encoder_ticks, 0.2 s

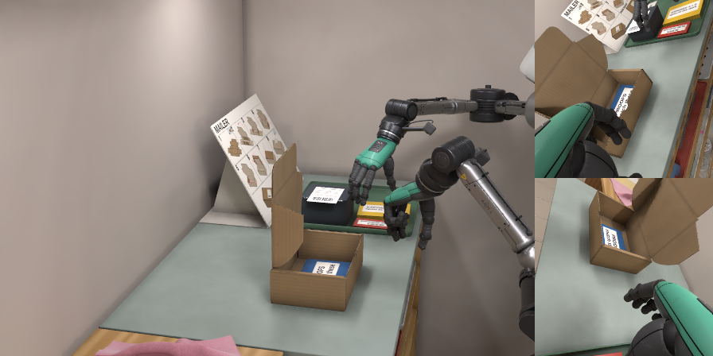R joints 90 49 -77 108 86 -60 -3, 518 -67 110, 0 -1 -100, 49 87 0, 96, tips 14 -21 119, 21 104 124, 4 103 123, -14 102 121, -27 91 108. L joints 7 51 35 133 82 -98 -11, 388 321 163, 0 0 -100, -80 60 0, 44, tips 15 -17 124, 23 -76 125, 6 -76 125, -10 -41 66, -22 -39 59. Torso joints 178. Base. Camera 234 1731 736, 29 -91 -31, -95 -30 -1
3076,2609,1173,3279,3021,1370,2013,96,14,-21,119,21,104,124,4,103,123,-14,102,121,-27,91,108,2128,2623,2443,3564,2976,929,1927,44,15,-17,124,23,-76,125,6,-76,125,-10,-41,66,-22,-39,59,178,0,0,2048

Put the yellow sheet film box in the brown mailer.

3047,2671,1205,3256,3151,1346,1783,96,14,-21,119,21,105,124,4,103,123,-14,102,121,-26,90,109,2127,2623,2442,3564,2975,929,1926,44,15,-17,125,23,-76,125,7,-77,125,-10,-41,66,-22,-39,59,178,0,0,2048
